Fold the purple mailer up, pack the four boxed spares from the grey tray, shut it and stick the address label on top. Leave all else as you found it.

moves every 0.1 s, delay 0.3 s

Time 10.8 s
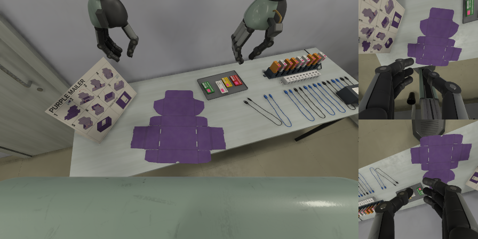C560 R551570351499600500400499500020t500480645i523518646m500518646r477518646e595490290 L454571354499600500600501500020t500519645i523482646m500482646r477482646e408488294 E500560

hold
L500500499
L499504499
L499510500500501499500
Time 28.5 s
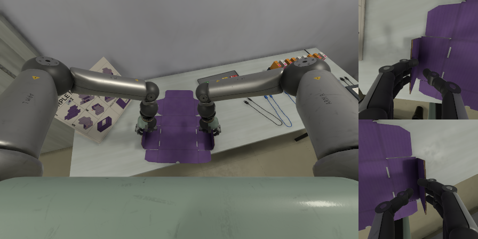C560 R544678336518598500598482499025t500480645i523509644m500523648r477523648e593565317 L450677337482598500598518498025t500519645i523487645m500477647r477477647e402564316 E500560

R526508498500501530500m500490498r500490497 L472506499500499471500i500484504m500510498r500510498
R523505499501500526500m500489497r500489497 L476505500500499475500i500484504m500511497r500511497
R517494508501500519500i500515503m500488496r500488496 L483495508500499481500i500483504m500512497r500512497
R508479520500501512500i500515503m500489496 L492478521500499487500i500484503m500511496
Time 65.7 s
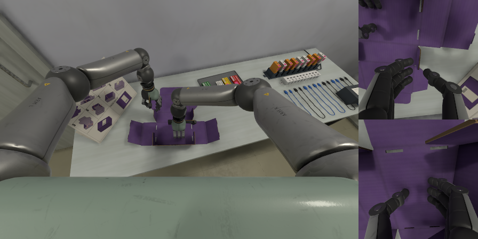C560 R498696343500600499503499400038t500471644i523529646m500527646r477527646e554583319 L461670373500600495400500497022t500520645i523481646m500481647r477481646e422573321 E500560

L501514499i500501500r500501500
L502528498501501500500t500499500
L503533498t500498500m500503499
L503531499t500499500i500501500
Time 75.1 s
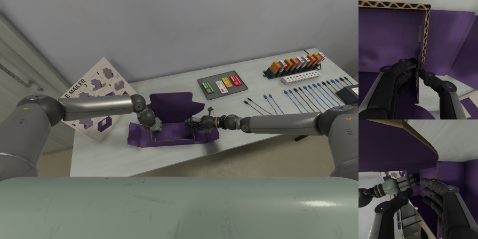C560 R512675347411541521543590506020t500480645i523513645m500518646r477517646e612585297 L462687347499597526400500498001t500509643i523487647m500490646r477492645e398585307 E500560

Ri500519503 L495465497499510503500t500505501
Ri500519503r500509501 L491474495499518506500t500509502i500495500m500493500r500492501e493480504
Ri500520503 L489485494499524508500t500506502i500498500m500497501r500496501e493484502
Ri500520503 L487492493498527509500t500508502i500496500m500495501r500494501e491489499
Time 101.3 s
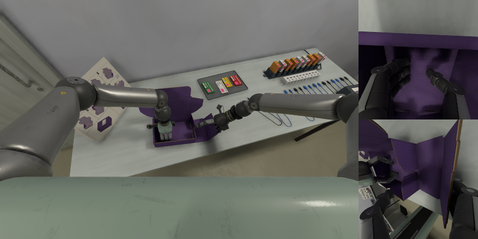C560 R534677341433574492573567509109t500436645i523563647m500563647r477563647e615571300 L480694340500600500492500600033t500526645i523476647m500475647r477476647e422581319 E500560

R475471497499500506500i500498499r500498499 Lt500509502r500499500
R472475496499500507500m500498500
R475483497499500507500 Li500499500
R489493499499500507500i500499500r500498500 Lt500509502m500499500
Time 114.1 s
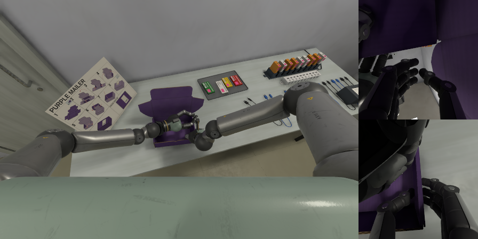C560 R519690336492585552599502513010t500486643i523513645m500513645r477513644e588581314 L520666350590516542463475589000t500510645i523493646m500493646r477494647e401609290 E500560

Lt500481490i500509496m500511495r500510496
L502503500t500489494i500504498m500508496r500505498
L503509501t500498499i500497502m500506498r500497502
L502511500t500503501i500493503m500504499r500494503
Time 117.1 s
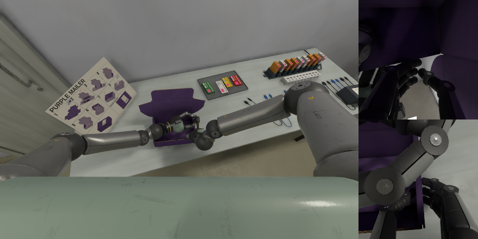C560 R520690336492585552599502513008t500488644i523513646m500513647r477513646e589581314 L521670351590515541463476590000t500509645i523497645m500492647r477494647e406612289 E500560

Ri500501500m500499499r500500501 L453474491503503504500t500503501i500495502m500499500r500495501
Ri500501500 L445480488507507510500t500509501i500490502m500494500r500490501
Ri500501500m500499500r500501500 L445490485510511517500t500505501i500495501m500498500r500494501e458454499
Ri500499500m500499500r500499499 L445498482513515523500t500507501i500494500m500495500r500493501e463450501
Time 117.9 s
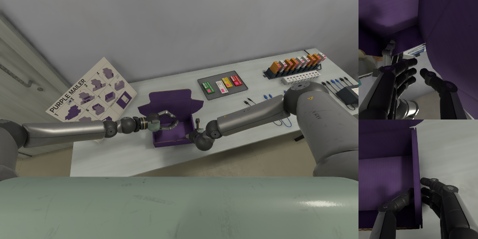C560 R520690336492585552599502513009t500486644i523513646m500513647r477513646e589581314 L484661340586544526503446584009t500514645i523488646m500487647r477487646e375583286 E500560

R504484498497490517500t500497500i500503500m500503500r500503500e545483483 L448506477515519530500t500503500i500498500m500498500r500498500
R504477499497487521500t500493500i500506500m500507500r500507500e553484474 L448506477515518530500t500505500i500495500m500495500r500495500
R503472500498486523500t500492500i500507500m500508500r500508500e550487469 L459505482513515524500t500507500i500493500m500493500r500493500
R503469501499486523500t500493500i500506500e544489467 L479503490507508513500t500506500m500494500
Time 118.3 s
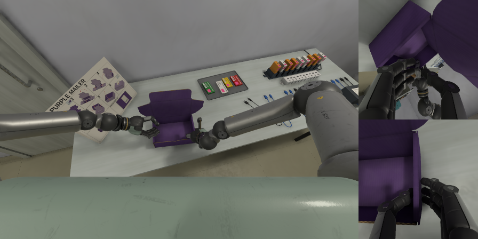C560 R520685336472583548596519523013t500485644i523515646m500515646r477515646e600576310 L460665331566573520548439563017t500518645i523484646m500483647r477484646e365567280 E500560

R507471502494493519500t500498500i500501500m500501500r500501500e534486473
R515478502482507513500t500497500i500502500m500502500r500501500 L500501499499501501500
R521483502472516508500r500501500 L499501500
R524485502469519506500i500502500
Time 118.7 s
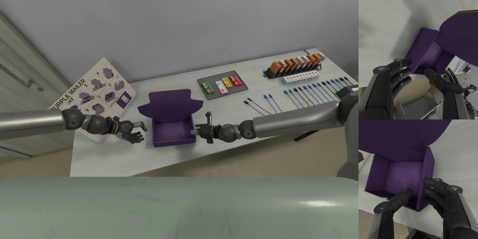C560 R521674336445574538583545534026t500478645i523521647m500521646r477521646e618571298 L451666328555581521564443552029t500524645i523478647m500478647r477478646e362562277 E500560

R524486502468520506500t500498500r500502500
R524486502468520506500i500501500
R520488502474516504500
R511494501486509502500
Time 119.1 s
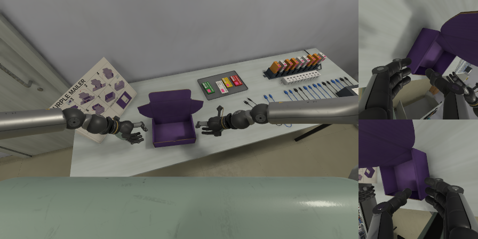C560 R530668337444580519580559488029t500476645i523522647m500523646r477522646e624563294 L451667327555581520564444552030t500525645i523477647m500477647r477477646e362562277 E500560

R503498500
hold
hold
hold
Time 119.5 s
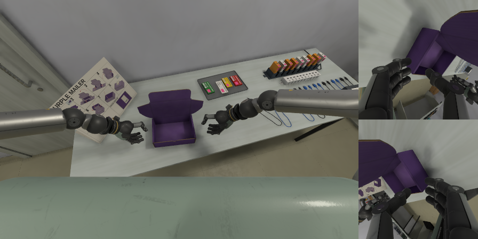C560 R536665337442581508573556462030t500475645i523523647m500523646r477523646e625560293 L451667327555581520564444552030t500525645i523477647m500477647r477477646e362562277 E500560

R500500498
R501500497 L501499498
hold
hold
hold
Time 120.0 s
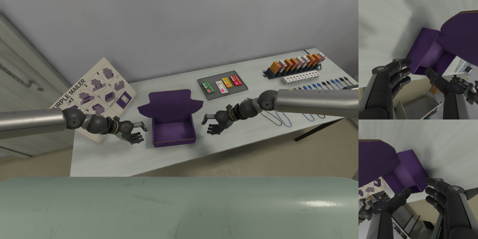C560 R536665337442581508573556462030t500475645i523523647m500523646r477523646e625560293 L451666327555581520564444552030t500525645i523477647m500477647r477477646e362562277 E500560

hold
R500500498
L499500499 B501499501
R500499497 B501498503
R500499497500501500500 B501497504
R500500496 L500499498500501500500 B502496504
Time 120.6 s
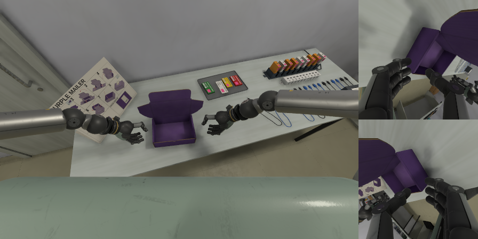C560 R536665336442581508573556462030t500475645i523523647m500523646r477523646e625560293 L451667327555581520564444552030t500525645i523477647m500477647r477477646e362562277 E500560

R500500495 B503495504
R500499495500501500500 L499499499501501500500 B503495505
R500499494500502500500 L499499499501502500500 B503494507
R499499493 L499499497500502500500 B504493508
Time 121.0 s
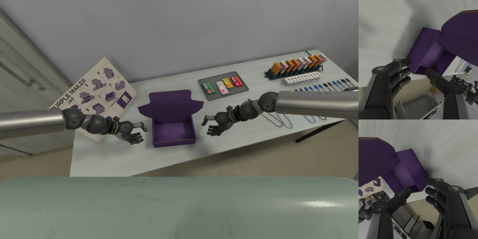C560 R536665335442581509573556461030t500475645i523523647m500523646r477523646e626560292 L451667327555581519565444551030t500525645i523477647m500477647r477477646e362562277 E500560

R499499493500502500500 L499499497 B504492508
R500500493500502500500 L499500498500502500500 B504492508
R499500492500502500500 L499500498 B504492509
R499500491500502500500 L498499498500502500500 B505491510
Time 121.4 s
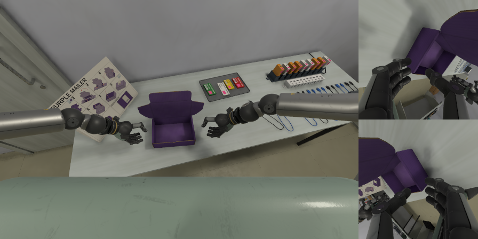C560 R535665332443581511572556459030t500475645i523523647m500523646r477523646e627561290 L450667326556581518566443549030t500525645i523477647m500477647r477477646e361562276 E500560

R498499490500502500500 L498499497500502500500 B506490511
R499499491500502500500 L499499498500502500500 B506490511
R499499491500502500500 L499499498500503500500 B506489512
R498500490501502500500 L498499498500503500500 B506489513
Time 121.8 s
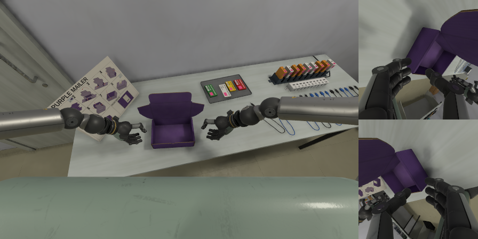C560 R534665329443581512571556457030t500475645i523523647m500523646r477523646e628561288 L449667326556581517567443547030t500525645i523477647m500477647r477477646e361562276 E500560

R497499489501503500500 L497499497500503500500 B506488514
R498499488500503500500 L497499497500503500500 B507487513
R498499488500503500500 L497499497500503501500 B507487514
R498500489500503500500 L499499498500503501500 B507487514
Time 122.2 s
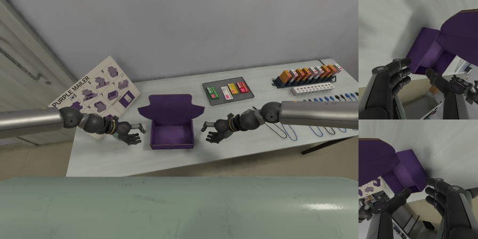C560 R533665325444581515569556454030t500475645i523523647m500523646r477523646e629562285 L448667325557581514570443544030t500525645i523477647m500477647r477477646e361561276 E500560

R497500489500503500500 L498500498500503500500 B507487515
R496499488500503500500 L497500497500503500500 B508486515
R496499487500503500500 L497499497500503500500 B508486516
R497499487500503500500 L497499497500503500500 B508486516
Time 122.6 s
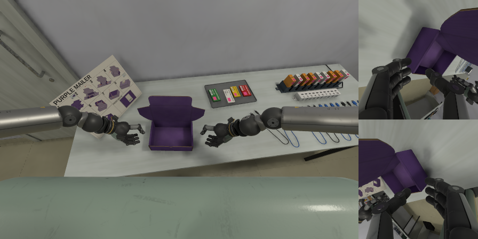C560 R532665320445581517567556451030t500475645i523523647m500523646r477523646e630563283 L447667324557581511572444541030t500525645i523477647m500477647r477477646e361561276 E500560

R497500488500503500500 L497500497500503500500 B508485516
R496499487500503501500 L497499497500503500500 B508484516
R496499487500503501500 L498499498500503500500 B508485516
R495499487500504500500 L497499497500504500500 B509485517
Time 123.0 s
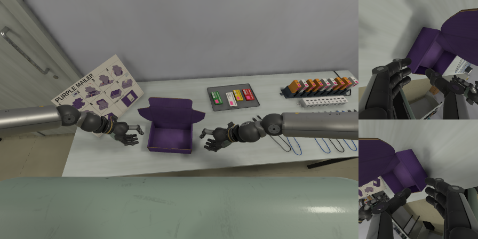C560 R531665316446582519565556448030t500475645i523523647m500523646r477523646e631564283 L446667323558581509573444538030t500525645i523477647m500477647r477477646e361560275 E500560

R495500488500504500500 L496500498500504500500 B508485517
R495500488500503500500 L496500498500503500500 B508485516
R495499487501503500500 L496499497501503500500 B508485517
R495499486500503500500 L497499497500503500500 B509485517
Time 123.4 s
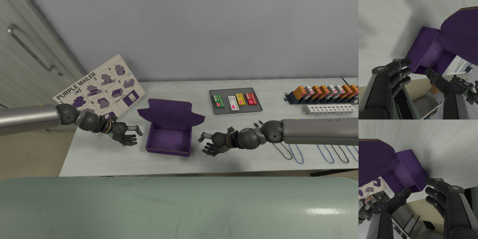C560 R528665310446581522562556444030t500475645i523523647m500523646r477523646e631566280 L444667323558581505576444534030t500525645i523477647m500477647r477477646e360560276 E500560

R495500487500503500500 L497499497500503500500 B508485516
R495500488500503500500 L497499498500504500500 B508485516
R495499488500504500500e498504502 L497500498500504500500 B508485516
R495499488500503500500 L497500498500503500500 B508486516
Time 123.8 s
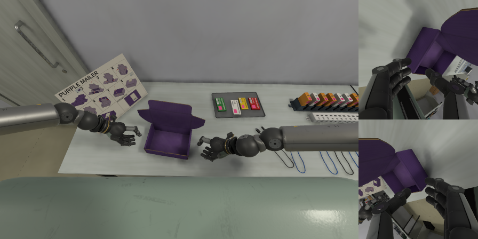C560 R526665305448581525559556442030t500475645i523523647m500523646r477523646e631569279 L442666322558581503577444530030t500525645i523477647m500477647r477477646e360560276 E500560

R494499489501503500500 L497499498500503500500 B508486515
R494500489500503500500 L496499498500503500500 B508486515
R495500489500503500500 L497499498500503500500 B507486515
R495499490500503500500 L498499498500503500500 B507487515
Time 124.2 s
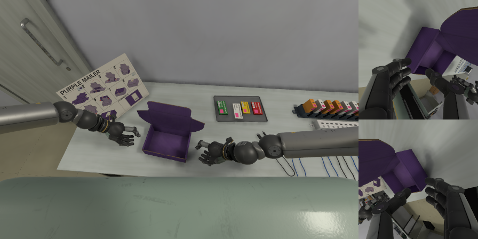C560 R524665301449581528556556439030t500475645i523523647m500523646r477523646e630571279 L441666321558581500578444526030t500525645i523477647m500477647r477477646e361559276 E500560

R495499489500503500500 L498499498500503500500 B507487514
R495500490500503500500 L497499498500502500500 B507488513
R495500491 L497500498500502500500 B506488513
R495499491501502500500 L497500498500503500500 B506489512
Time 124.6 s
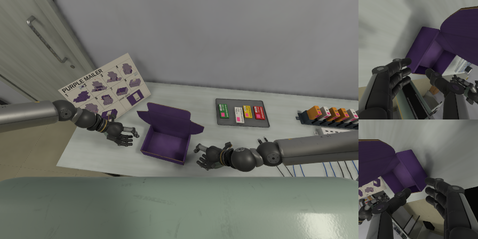C560 R521665297450582530553556436030t500475645i523523647m500523646r477523646e629574279 L440666321558581497579444523030t500525645i523477647m500477647r477477646e361559276 E500560

R495499491501503500500 L498499498500503500500 B506489512
R496500491500503501500 L499499499500502500500 B506490511
R496500492500502500500 L498499499500502500500 B505490511
R496499493500502500500 L498499498500502500500 B505491510
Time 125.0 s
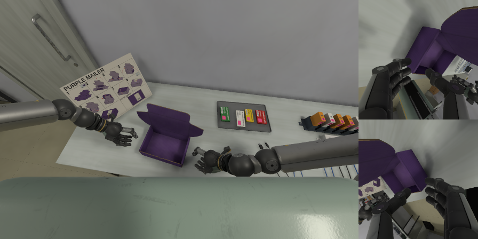C560 R519665293452581532551556435030t500475645i523523647m500523646r477523646e628578279 L438666320558581495580444520030t500525645i523477647m500477647r477477646e361559277 E500560

R496499493 L498499498500502500500 B504492509
R497499493500502500500 L498500499 B504492509
R497500494 L498500499501502500500 B504493508
R497500495 B504493507
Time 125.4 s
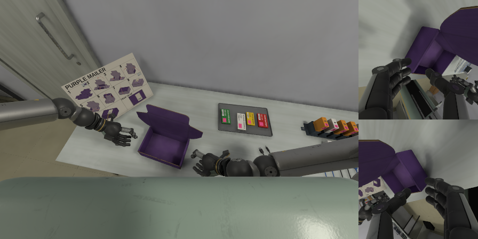C560 R517665291452581533549556433030t500475645i523523647m500523646r477523646e627581279 L438666320558581493581444518030t500525645i523477647m500477647r477477646e361558276 E500560

R498500496501501500500 L499499499500501500500 B503494506
R498499495500502500500 L499499499 B503495505
R498499495 L500499499500501500500 B502496504
R498500496 L499499499 B502497504
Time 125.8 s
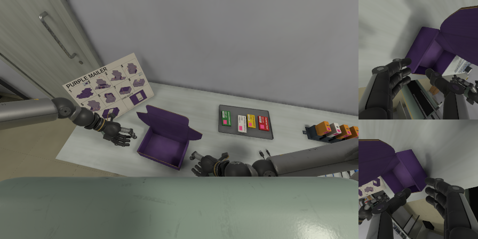C560 R516665289453581534548556432030t500475645i523523647m500523646r477523646e626584279 L437667320558581493581443516030t500525645i523477647m500477647r477477646e361558277 E500560

R499500497501501500500 L499499499500501500500 B501497503
B501498502
R500499498
hold
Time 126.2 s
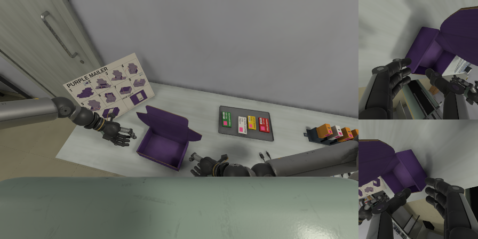C560 R516665288454581535547556432030t500475645i523523647m500523646r477523646e626586278 L437667320558581492581443515030t500525645i523477647m500477647r477477646e362558277 E500560

hold
R502500500t500499500i500501500m500501500r500501500
R514500507498503499500t500497500i500503500m500503500r500502500
R527500514496506498500t500498500
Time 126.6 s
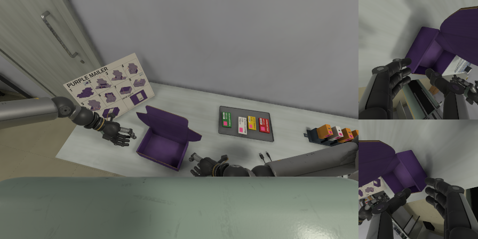C560 R516665288454581535547556432030t500475645i523523647m500523646r477523646e626587278 L436667320558581492581443515030t500525645i523477647m500477647r477477646e362558277 E500560

R532501517495507498500t500495500i500505500m500505500r500505500
R533501517495507498500t500498500i500502500m500502500r500502500
R531501517495506497500t500495500i500504500m500504500r500505500
R531501518495506497500t500498500i500502500m500502500r500502500
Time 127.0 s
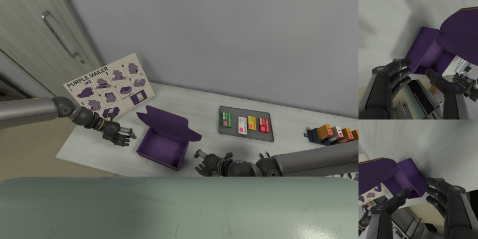C560 R527665294459584534542551425037t500472645i523527647m500526647r477526646e631578276 L436667320558581492581443515030t500525645i523477647m500477647r477477646e362558277 E500560

R532501518495507497500t500495500i500505500m500505500r500505500
R532501518496507497500t500498500i500502500m500502500r500501500
R532501518496507497500t500495500i500504500m500504500r500504500e507483495
R532501517495507498500t500498500i500501500m500502500r500501500
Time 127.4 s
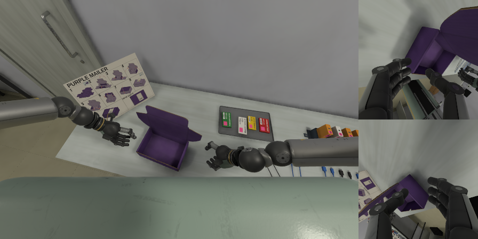C560 R539666301464588532537544418042t500469645i523529647m500529647r477529646e636568272 L436667320558581492581443515030t500525645i523477647m500477647r477477646e362558277 E500560

R531501518495506498500t500495500i500505500m500505500r500505500
R531501518495506497500t500498500i500502500m500502500r500502500
R532501518495507497500t500495500i500505500m500504500r500505500
R531501518495507497500t500498500i500502500m500501500r500502500
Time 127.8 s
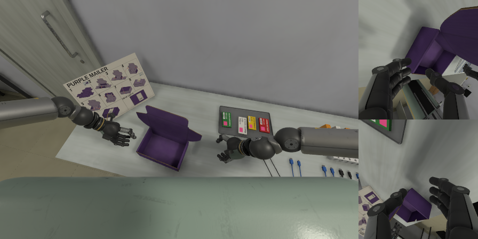C560 R555666310471591528529537411051t500465645i523533647m500533647r477533646e638562269 L436666320558581492581443515030t500525645i523477647m500477647r477477646e361558277 E500560

R532501518495507497500t500495500i500505500m500505500r500505500
R532500518496507498500t500498500i500501500m500502500r500501500
R531501518496506498500t500495500i500504500m500505500r500504500
R531501518495506497500t500498500i500501500m500501500r500501500
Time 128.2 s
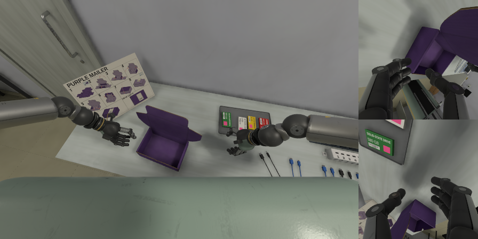C560 R567667318477594525521529407055t500463645i523536647m500536647r477536646e639559267 L436666320558581492581443515030t500525645i523477647m500477647r477477646e361558277 E500560

R531500518495507497500t500495500i500505500m500505500r500505500e497495509
R531501518495507497500t500499500i500502500m500501500r500502500e497495510
R531501519496507497500t500496500i500505500m500504500r500505500e497498509
R532501518496507497500t500499500i500501500m500501500r500501500e496497511
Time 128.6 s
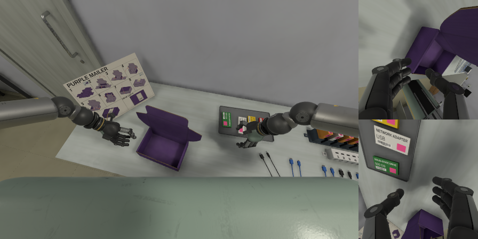C560 R582667327483597519511521403064t500458645i523540647m500540647r477540646e639557268 L436666320558581492581443515030t500525645i523477647m500477647r477477646e361558277 E500560

R531500518495506497500t500495500i500504500m500505500r500504500e495498513
R532500519495507497500t500498500i500501500m500501500r500501500e494499515
R531501517495507498500t500495500i500504500m500504500r500504500
R531501518496506498500t500499500i500501500m500501500r500501500
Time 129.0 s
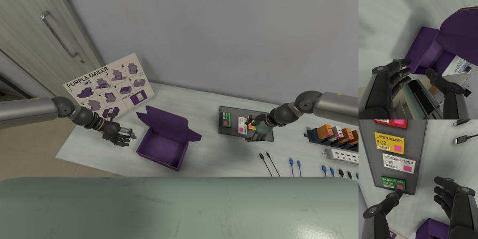C560 R596668335488598513502514401069t500456645i523543647m500543647r477543646e638556272 L436667320558581492581443515030t500525645i523477647m500477647r477477646e361558277 E500560

R532501518496507497500t500496500i500504500m500504500r500504500
R531501518495507497500t500499500i500501500m500501500r500501500
R531500517495507497500t500495500i500505500m500505500r500505500
R531500517495506497500t500499500i500501500m500501500r500501500
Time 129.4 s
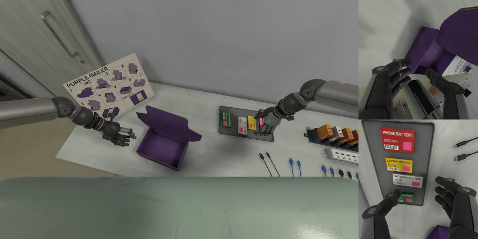C560 R611669343493599507492507401075t500453645i523545647m500545647r477545646e635556277 L436666320558581492581444515030t500525645i523477647m500477647r477477646e361558277 E500560

R531501518496506497500t500496500i500504500m500504500r500504500
R530504518496507497500t500499500i500501500m500501500r500501500
R528513516496506497500t500495500i500504500m500504500r500504500
R523520513497505498500t500493500i500507500m500507500r500507500
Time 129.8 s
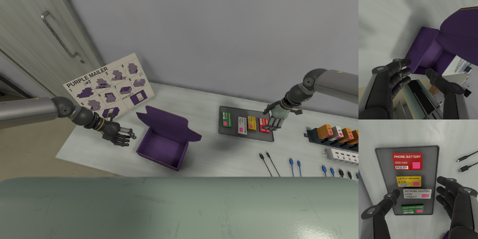C560 R623669350496600501483501401079t500451645i523548647m500548647r477547646e630557286 L436666320558581492581444515030t500525645i523477647m500477647r477477646e361558277 E500560

R513514507498503498500t500490500i500510500m500510500r500510500
R505504502t500488500i500511500m500511500r500512500
Rt500488500i500512500m500512500r500512500
Rt500490500i500510500m500510500r500510500
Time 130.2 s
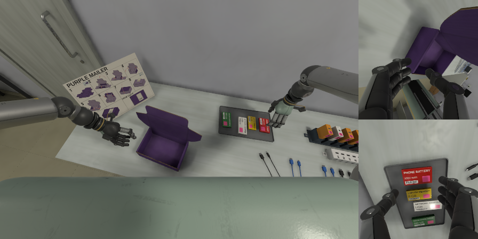C560 R632676355499600496476496403092t500445645i523554647m500554647r477554647e621563296 L436666320558581492581444515030t500525645i523477647m500477647r477477646e361558276 E500560

Rt500492500
hold
hold
R499499500
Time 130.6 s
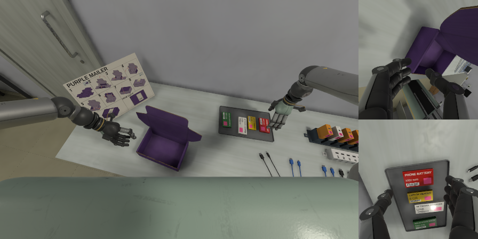C560 R633676356499600496476496403116t500433645i523567647m500567647r477567647e621563297 L436666320558581492581443515030t500525645i523477647m500477647r477477646e361558277 E500560

hold
hold
hold
R500515496500499500500t500503500i500497500m500497500r500497500
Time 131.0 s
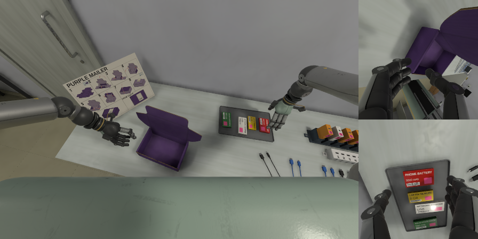C560 R633676356499600496476496403120t500430645i523568647m500568647r477568647e621563297 L436666320558581492581443515030t500525645i523477647m500477647r477477646e361558277 E500560

R500532495500498501500t500504501i500499500m500499500r500499500
R500538496t500508502i500498501m500497501r500497501
R500536497501499500500t500502500i500499500m500499500r500498500
R500525498i500499500m500499500r500499500
R500513498t500503500i500498500m500498500r500497500
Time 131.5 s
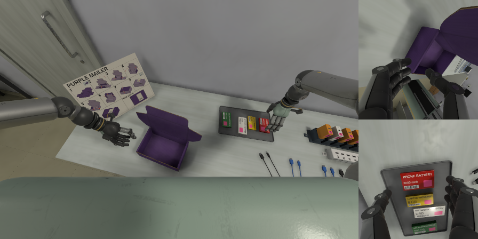C560 R633685355498600496477495403116t500433645i523566647m500566647r477566647e616571299 L436666320558581492581444515030t500525645i523477647m500477647r477477646e361558277 E500560

R499505499t500500499i500500499m500499499r500499499
Rt500501500m500500499r500499500
R499501498t500506501i500497500m500497500r500497500
Rt500508502i500496501m500496501r500496501
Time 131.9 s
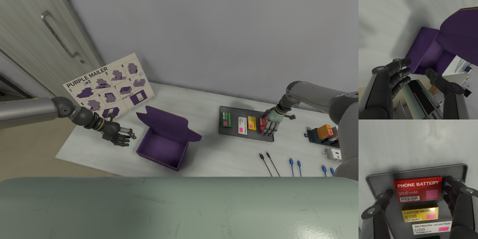C560 R633695355499600497478497402111t500435646i523564647m500564647r477564647e613576300 L436666320558581492581443515030t500525645i523477647m500477647r477477646e361558277 E500560

Rt500512502i500494501m500494501r500494501
Rt500513502i500494501m500494501r500494501
Rt500512501
Rt500497499i500502499m500503499r500504499
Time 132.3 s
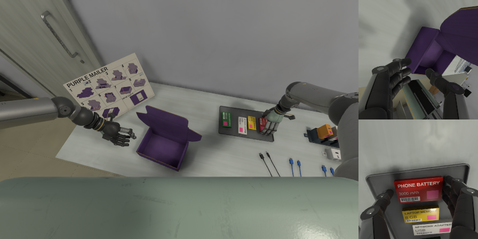C560 R633695355499600498478498403106t500437646i523562647m500561647r477561647e613576300 L436666320558581492581443515030t500525645i523477647m500477647r477477646e361558277 E500560

Rt500494498
Rt500498499i500502499m500501499r500501499
Rt500506500i500497500m500496500r500496500
Rt500513501i500493501m500493501r500492501
